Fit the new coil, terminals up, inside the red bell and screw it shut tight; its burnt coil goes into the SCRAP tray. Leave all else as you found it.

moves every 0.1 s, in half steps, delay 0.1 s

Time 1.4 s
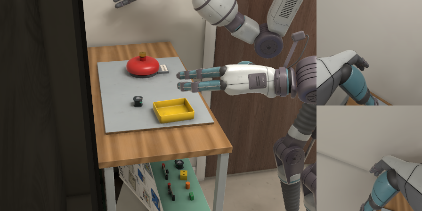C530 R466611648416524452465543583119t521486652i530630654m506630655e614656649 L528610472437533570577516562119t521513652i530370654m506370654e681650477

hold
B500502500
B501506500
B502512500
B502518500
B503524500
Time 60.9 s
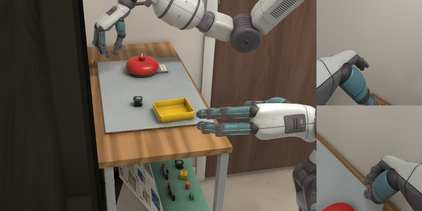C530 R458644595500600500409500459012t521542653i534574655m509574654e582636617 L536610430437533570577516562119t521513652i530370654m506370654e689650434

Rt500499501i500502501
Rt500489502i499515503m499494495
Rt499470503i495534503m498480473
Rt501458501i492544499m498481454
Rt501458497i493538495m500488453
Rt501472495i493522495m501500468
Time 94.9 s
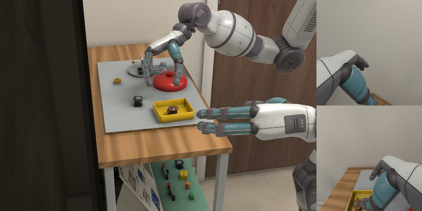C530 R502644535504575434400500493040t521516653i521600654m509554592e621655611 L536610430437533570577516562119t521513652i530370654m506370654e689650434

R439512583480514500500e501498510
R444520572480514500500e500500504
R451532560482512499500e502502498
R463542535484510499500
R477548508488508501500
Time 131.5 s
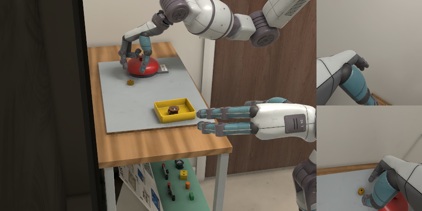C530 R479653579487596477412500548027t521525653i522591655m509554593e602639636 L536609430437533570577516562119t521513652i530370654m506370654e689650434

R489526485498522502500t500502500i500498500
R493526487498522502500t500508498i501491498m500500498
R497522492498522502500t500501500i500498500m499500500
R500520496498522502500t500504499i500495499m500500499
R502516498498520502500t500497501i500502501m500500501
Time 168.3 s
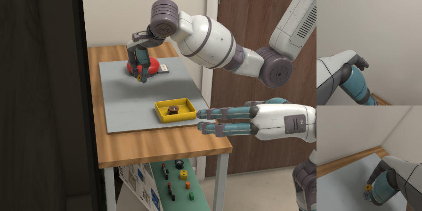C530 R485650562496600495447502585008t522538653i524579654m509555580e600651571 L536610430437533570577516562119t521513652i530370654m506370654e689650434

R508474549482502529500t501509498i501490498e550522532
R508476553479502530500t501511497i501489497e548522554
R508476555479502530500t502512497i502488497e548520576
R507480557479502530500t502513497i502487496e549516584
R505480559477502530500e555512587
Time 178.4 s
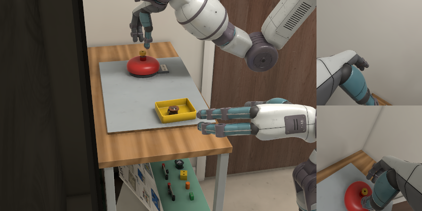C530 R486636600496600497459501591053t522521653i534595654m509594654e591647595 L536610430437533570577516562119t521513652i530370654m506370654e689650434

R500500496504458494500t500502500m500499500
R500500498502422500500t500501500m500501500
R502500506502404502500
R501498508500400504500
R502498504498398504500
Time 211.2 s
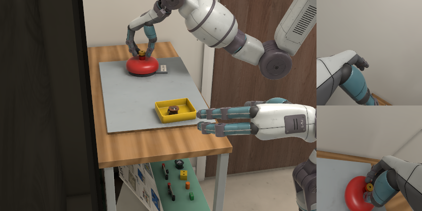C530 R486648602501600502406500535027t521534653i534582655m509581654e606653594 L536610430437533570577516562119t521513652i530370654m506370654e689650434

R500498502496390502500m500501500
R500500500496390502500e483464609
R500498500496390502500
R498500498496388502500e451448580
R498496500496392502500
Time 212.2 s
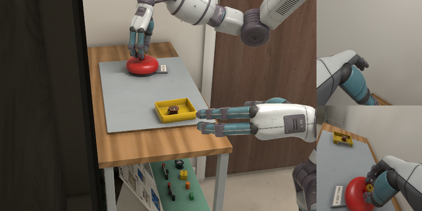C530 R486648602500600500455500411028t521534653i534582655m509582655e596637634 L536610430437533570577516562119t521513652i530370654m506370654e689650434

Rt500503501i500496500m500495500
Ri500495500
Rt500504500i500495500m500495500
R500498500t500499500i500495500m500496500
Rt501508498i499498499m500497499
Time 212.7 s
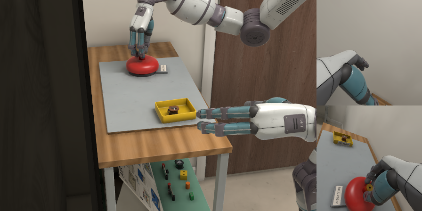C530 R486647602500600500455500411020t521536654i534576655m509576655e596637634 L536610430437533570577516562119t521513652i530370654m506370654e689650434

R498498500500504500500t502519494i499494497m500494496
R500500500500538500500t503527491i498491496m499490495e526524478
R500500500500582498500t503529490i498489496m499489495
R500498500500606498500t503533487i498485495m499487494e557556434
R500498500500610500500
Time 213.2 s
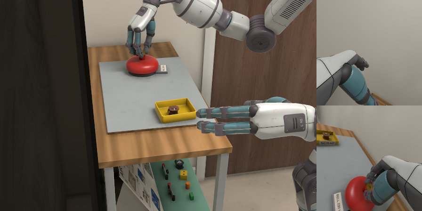C530 R486647602501600500418501443014t522540652i534575654m508574653e604644626 L536609430437533570577516562119t521513652i530370654m506370654e689650434

R498500500500612500500i497484494m500486494e536546403
R498500500502612500500t503530489i497486495m500487495
R500500502504612500500t502527490i497487496m500489496
R500500502504610498500t502525491i498488496m499490496
R500500500502610498500t501523492i498489496m499491496
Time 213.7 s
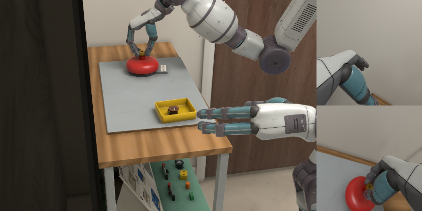C530 R486647602500600499409501541014t522540653i534575654m509574653e607653597 L536610429437533570577516562119t521513652i530370654m506370654e689650434

R500500500502612498500t501520494i498490497m500492497
R500500500504612496500t501519494i498491497m500493497
R502500500504610494500t501518494i498492497e431466404
R502500498502606496500m500494498
R500500500502602496500e425446408
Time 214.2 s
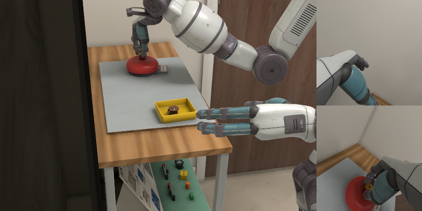C530 R486647602499600498478501598014t522540653i534575654m508574653e595648573 L535610430437533570577516562119t521513652i530370654m506370654e689650434

R502500498502576496500e441448411
R502500496502536496500t501522493i498491497m500493497
Ri498490497m499492497
Rt501522493i498488496m499490496
hold
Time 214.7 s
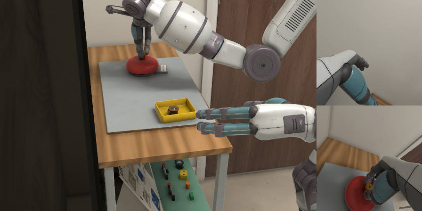C530 R486647602500600500523500597014t521540653i534576654m509575654e583639557 L535610430437533570577516562119t521513652i530370654m506370654e689650434

Rt501511497i499494498m500495498
Rt500500499i499500500m501500500
R504500500500496500500t500499500i499501500m500501500
Rm500501500
Rt499500500i500501500m500501500
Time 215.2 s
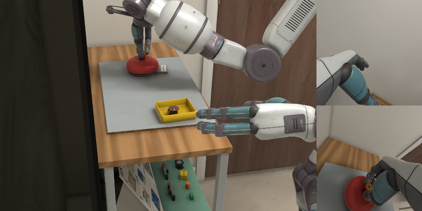C530 R486647602500600500522500598018t522538653i534578654m509576654e584639557 L536610430437533570577516562119t521513652i530370654m506370654e689650434

Rm500502500
R498500502500474500500t500497500i500503500m500504500e521522540
R498500502500430502500i500503500e552546578
R500502504500400502500
R502500502498390502500t500498500m500502500e575548588
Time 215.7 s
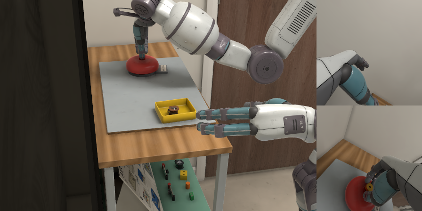C530 R485647603501600501479500598025t522535653i534581654m509580654e593647570 L536610430437533570577516562119t521513652i530370654m506370654e689650434

R502498500498388502500m500502500
R500500500498388504500
R500500502498388504500e551518614
R500500502498388504500
R500498502496388504500
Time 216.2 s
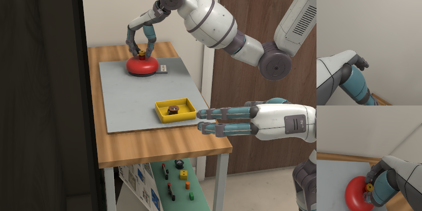C530 R486648602501600502409500541027t522534653i534581654m509582654e605653592 L536610429437533570577516562119t521513652i530370654m506370654e689650434

R500496502496390504500i499501500
R500498500496390502500
R500500500496388502500e474458600
R500498500496388502500
R498498500496388502500e440442569
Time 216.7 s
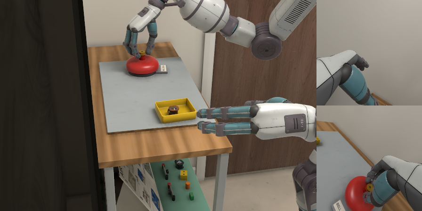C530 R486648602500600502418501442027t522534653i533582654m509582654e605646623 L536609430437533570577516562119t521513652i530370654m506370654e689650434

R498498500494414500500
R498498500494458500500
hold
hold
R500496500500500500500
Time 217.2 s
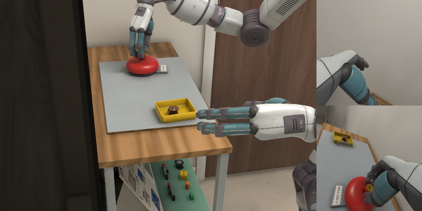C530 R486648602500600500456500410027t522534653i533582654m509582654e595637633 L536610430437533570577516562119t521513652i530370654m506370654e689650434

R500500500t500503500i500497500m500498500
Rt500504500i500496500m500496500
Rt500504500i500496500
R500500498500502500500t500499500i500496500m500496500
Ri500496500m500496500
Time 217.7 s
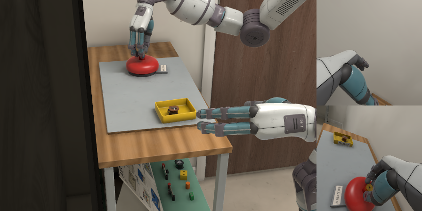C530 R486647602500600500455500410022t522536653i533578654m509578654e595637633 L536610430437533570577516562119t521513652i530370654m506370654e689650434

Rt500504499i500499500m501500500
R500500500500526500500t501517496i499495498m500496498
R500500502500568498500t503531490i498489496m499489495e545538467
R500500502500600498500t505539484i498484494m498485493
R500498500500610500500t505536485e554554422
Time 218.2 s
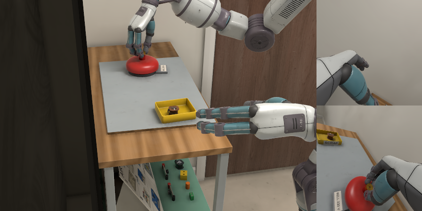C530 R486648603501600500428501430014t521540652i533575654m509574653e600641630 L536610430437533570577516562119t521513652i530370654m506370654e689650434

R500498500500612500500i498483494m499486494
R498498498502612500500t504532488m500487495
R498498500504612500500t503529488i497484494m501489495e503530384
R498498500502610498500t503527490i497486495m501492496
R498500500502612498500t502523492i497489496m500494497
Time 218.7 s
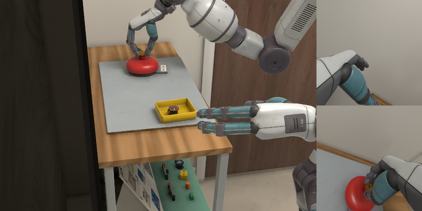C530 R486647602500600499403501526012t522541652i535575654m508572653e608652605 L536610430437533570577516562119t521513652i530370654m506370654e689650434

R498500498504612498500t502520494i497491497m500495498
R500500498504612496500t502519494
R500500498504612496500t502518495m500496499e436466403
R500500498504608496500t501517495
R500500500502602496500
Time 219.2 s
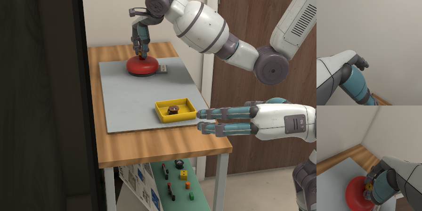C530 R486647602499600499482501598014t522540653i534576654m508573653e593647570 L536610430437533570577516562119t521513652i530370654m506370654e689650434

R500500500502586496500e433444406
R500500498502548496500
Ri498491497
Rt501516495
hold
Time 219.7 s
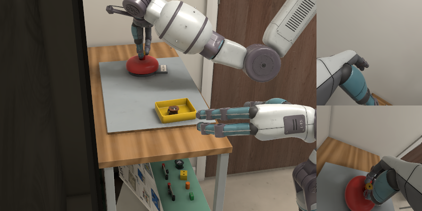C530 R486647602500600500523500597014t522541653i534576654m508574653e584639557 L536610430437533570577516562119t521513652i530370654m506370654e689650434

R502500500t501510497i499493498m500497499
Rt500502500i500498500m500499500
Rt500499500i500501500m500501500
R502500500500498500500
Ri499501500m500501500
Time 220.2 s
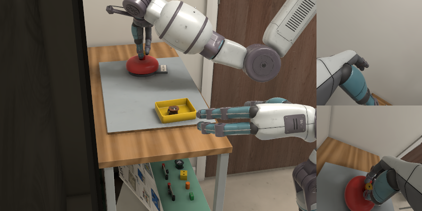C530 R486647602500600500523500597017t522539653i535578655m508574654e584639557 L536610430437533570577516562119t521513652i530370654m506370654e689650434

R500500500500498500500t500499500m500502500
R500500502500484500500t500497500i500503500m500505500e512514523
R498500502500444502500t500495500i500504499m500505500e541540567
R498502502500408502500t500497500
R502500504500392502500t500498500i500501500m500502501e575552590
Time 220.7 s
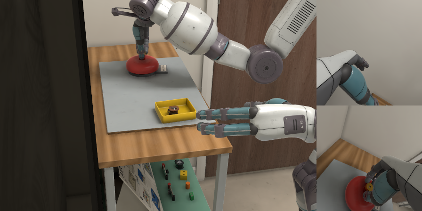C530 R485648602501600501485500599026t522535653i534582654m508580654e592646568 L535610430437533570577516562119t521513652i530370654m506370654e689650434

R502498502498388502500m500502501
R500498500498388504500
R500498502498388504500m501501500e553520611
R500500502498388504500
R500500502496390504500
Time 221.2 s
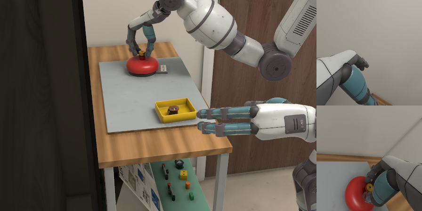C530 R486648602501600502411500546027t522534653i534582654m509582654e605653590 L536610429437532570577516562119t521513652i530370654m506370654e689650434

R500498502496390504500
R500496502496388502500
R500498502496388502500e475458606
R498498502496390502500
R498498498496390502500e444444574
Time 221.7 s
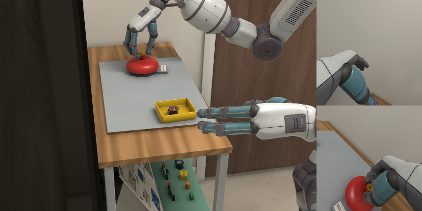C530 R486648602500600502421501439027t522534653i534582654m509582654e603644626 L536609430437533570577516562119t521513652i530370654m506370654e689650434

R498496500496402500500
R498498500494444500500
R500500500496482500500
R502500498
R500496500
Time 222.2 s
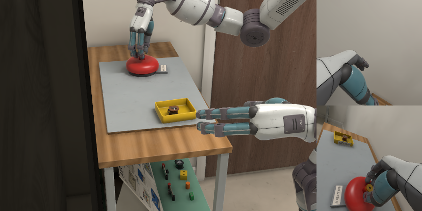C530 R486648602500600500456500410027t522534653i534582654m509582654e596637634 L535610430437533570577516562119t521513652i530370654m506370654e689650434

hold
Lt500499500i500501500m500501500
Rt500504500i500496500m500496500 L493504511500502500500t500496501i500504501m500504500
Rt500505500m500495500 L488506529498506500500t500496501i500505501m500505500
Rt500501500i500495500m500495500 L478512552496510498500t500495501i500504501m500505500
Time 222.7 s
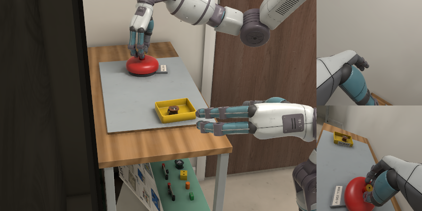C530 R486647602500600500456500410024t522535653i534580655m509580654e595637634 L535610432438533571578516561118t522511653i530373654m506372654e688650435

R500502500t500499500i500495500m500496500 L466518572496514498500t500494501i500503501m500501500
R500502500500502500500t500507498i499498499m500498499 L459522585496518498500t500499500i500500499m500501500
Rt502520495i498494498m499494497 L457522591494520498500i500500499m500501500
R498500502500534498500t503531489i498489495m499488494 L458522595494520498500t500501500e451508516
R498500502500578498500t504535486i498486495m499486493e548544458 L458524597494518498500m500501500
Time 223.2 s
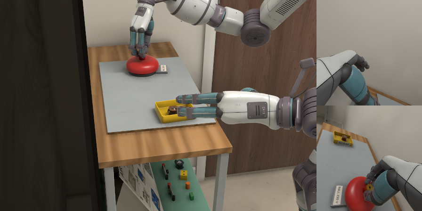C530 R486648603500600500453500412015t522539653i533575654m509575653e596637634 L526615453450537578586517547111t522508653i530376654m506376654e680651435

R500500500500604500500t503532487 L456524597494518498500i500501500
R500498500500612500500i497485495m499487494e553554418 L456522593496520498500
R498500500500612500500t502530489i497486495m499487495 L454524593496520498500
R498500500502612500500t502528490m499488495 L454524595494518498500
R500500502502612500500t502526491i498488496m499489496e502528382 L456522597494518498500
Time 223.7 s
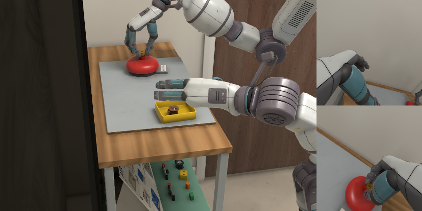C530 R486648602501600499400501499014t522540653i533575654m509574653e608651611 L513622483467542584594517529110t522507653i530377654m506376654e661652442

R500500502502612498500t501524492i499489496m500491496 L456524597494518498500
R500500500502612498500t501522493i499490497m500492497 L454524597494520498500
R500500500504612496500t501520493 L454522597494520498500
R500500500504612496500t501519494i498491497m499493497 L454522599494518498500e431480506
R500500500504612496500t501518494i498492497e435464405 L456524597494518498500e430474498
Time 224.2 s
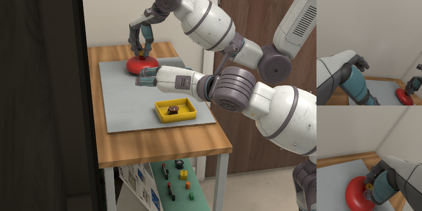C530 R486647602500600498440501580014t522540653i534575654m509574653e602652584 L503628507482547587598516511110t522507653i530377654m506376654e646650447

R500500498504608496500 L456520593494518498500e427466488
R500500500502604496500e423446410 L459520591496518498500e425464488
R500500498502578496500t501520493i498491497e439446411 L459520591496516500500e421458488
R502500496502536496500t501522492i498490497m500492497 L456522595496516500500e414450493
R502500498502508498500t502523492 L456520595494518498500e411448509
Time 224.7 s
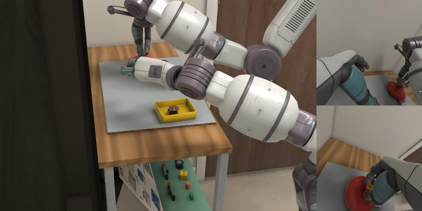C530 R486647602500600500523500597014t521541652i534576654m508575653e584639557 L491635536500551586599514492110t522507653i530377654m506376654e621638444

Rt502523492i498487496m500490496 L456522597494518498500e415458539
L456522599494518498500
L456522599494518498500
R502500500i497488496 L456518595494518500500
Rt502522493i497489496 L461518589496516500500e428452566
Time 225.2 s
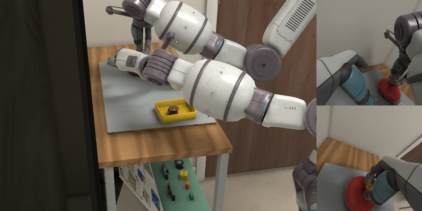C530 R486647602500600501523499597014t521541652i535575654m509574653e584639557 L481641559515555582596511475110t522507653i530377654m506376654e603630457

L468514572496512500500e436446541
Rt502521493m500492497 L478510548496508500500e452452520
Rt502521493 L488504525e471468510
Rt502520493i498490496 L495504508e490486501
Le498498498
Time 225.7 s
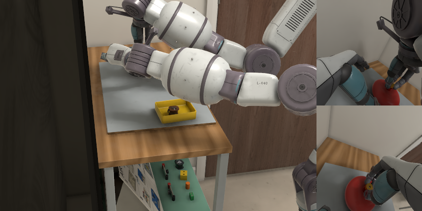C530 R486647602500600501523499597014t521540653i534575654m509575654e584639557 L475644574523557579593510466110t522507653i530377654m506376654e588617468

L502500500500500500500
R502500500
Rt502522493i498488497
hold
Rt501517495i498491497m499493497
Rt500506498i499497498m500498499
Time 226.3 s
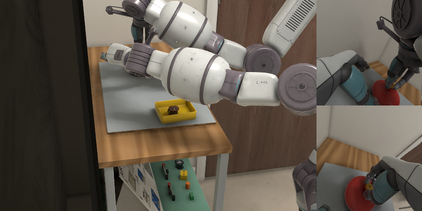C530 R486647602500600501523500597014t522540653i534575654m509575654e583639557 L475644574523557579593510466110t522507653i530377654m506376654e588617468

Rt500499500i500500499m500501500
Ri500501500
R502500500498496500500i500501500m500501500
Rt500500499i499501500m500501500
R500500502500490500500t500497500i499503500m500503500e509510515
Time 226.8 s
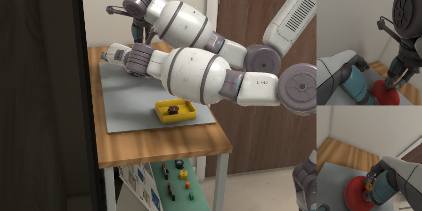C530 R486647602500600500522500598018t522538653i534577654m509576654e584639557 L476644574523557579593510466110t522507653i530377654m506376654e588617468

R498500502500454502500t500496500i500503500m500503500e535536561
R498502502500412502500i500503500 L500500500
R502502504500392502500m500503500e577554590
R502498502498388502500 L502498504
R500498500498388504500 L503504512e496494496
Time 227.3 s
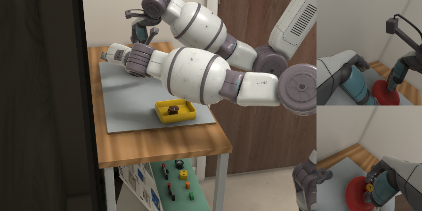C530 R486648603501600501459500591026t522535653i534581654m509580654e595648572 L476644574523557579593510466110t522507653i530377654m506376654e588617468

R500500500498388504500i500501501m500501501 L508510527e491488491
R500500502498388504500 L515514543e489484493
R500496502496388504500 L520514556e484478499
R502496502496390504500 L521518560e482476503
R500498502496390504500 L520518556e482476505
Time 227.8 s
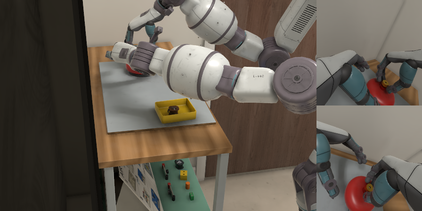C530 R486648602501600502401501511027t522534653i534582655m509582655e607653601 L479647584523557579593510466110t522507653i530377654m506376654e585614467

R500500500496388502500 L517516541e486482505
R498498500496388502500 L510508527e492488505
R498498500496388502500e447444582 L505504512
R498498500496396502500 L502502504
R498498500496434500500
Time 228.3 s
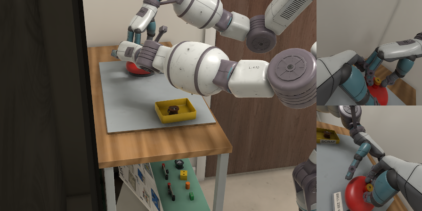C530 R486648602500600502439501420027t522534653i534582655m509582655e601642629 L482650592523557579593510466110t522507653i530377654m506376654e582610469

hold
R500498498496496500500
hold
hold
Rt500501501i500497500m500498500 L501506510
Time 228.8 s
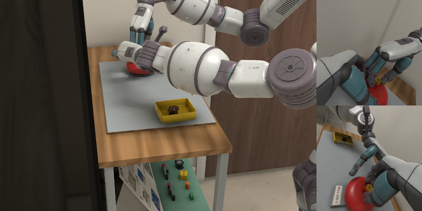C530 R486648602500600500456500410027t522534653i534582655m509582655e595637634 L482650593523557579593510466110t522507653i530377654m506376654e582610469

R500502500t500504501i500494500m500494500 L504510520e493492509
Ri500494500 L506514527e487486509
R500500500500502500500t500500499i500495500m500495500 L504516522e487484509
Rt500509497i499497498m500497498 L505520516e493492511
R500500498500508500500t501518494i499494497m500494496 L501516510e497496510
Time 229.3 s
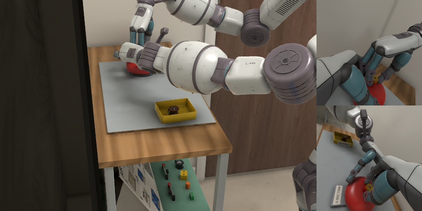C530 R486648602500600500455500411019t522536653i534576655m509576655e595637634 L484653598523557579593510466110t522507653i530377654m506376654e580608471

R500500498500540498500t502526492i498490496m499491495e528524478 L502516504e498498506
R500500498500576498500t504533487i498486495m499488494 L502514502t499500500e498498504
R500498500500594500500t505536485i497484494m499486493e555550442 L500510500e498496502
R500498500500600500500t505534486 L500506500i500500501e498494500
R500498500502600498500t505532488m499485494 L498504498t498498500m500501500
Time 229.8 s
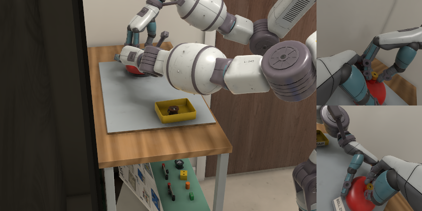C530 R486648602501600499415500448013t521541652i534574653m509575653e604644626 L484657599523557579593510466112t523509653i530377654m506376654e579607473

R500498500502598498500t505531488i497485495m499486494e520536405 Lt497497500
R500500500502598500500t505528490i498487496m499487495 Lm500502500
R500500500502592500500t504525491i498488496m500488495
R500498500504560500500t504522493i498488496m500489496 Lt497497501
Rt504520494i497490497m500490496
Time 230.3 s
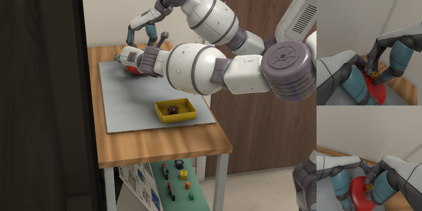C530 R486648602500600499406500533013t520541652i534574654m508576654e608653599 L484657599523557579593510466112t522509653i530377655m506375654e579606473

Rt505518494i498491497m500491496 Lt497496501m499503501
Rt505517494i498492497
Rt504512497i499494498m500494498 Lt498496501
Rt501504499i499498499m500498499e497498512 Lt500494501i500502500m500503500
Rt499500500i499500500m499500500e498496522 Lt500489502i500505501m500504500
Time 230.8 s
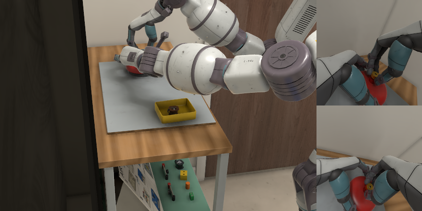C530 R486648602500600500406499535015t520540653i534575654m509576654e608653598 L484657599523557579593510466112t522509653i530377655m506375655e579606473

Rt499500500i500501500m500501500 Lt500485503i500507502m500506500
R500500500498498500500t500499500 Lt499487502i500505501
Ri500501500m500501500e499496516 Lt499490502i500502500
R498500500500492500500t500497500i500502500m500503500e501494534 Lt498489502i500501500m500507500
R500502502500460500500t501495500i499505500m500505500e507488565
